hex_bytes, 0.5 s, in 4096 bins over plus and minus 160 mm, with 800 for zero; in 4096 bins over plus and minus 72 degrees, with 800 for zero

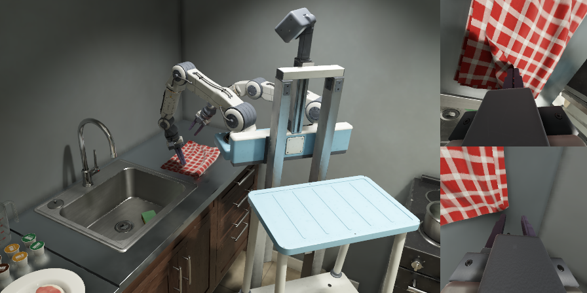R -130 884 1925, -49 82 30, -71 -57 41, 34. L -165 945 1667, 32 95 4, 94 -33 12, 1. Camera 1886, 1 45 89, 100 -3 0

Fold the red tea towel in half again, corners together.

80080080080080080092580A51C6148A17FF7DAFFF
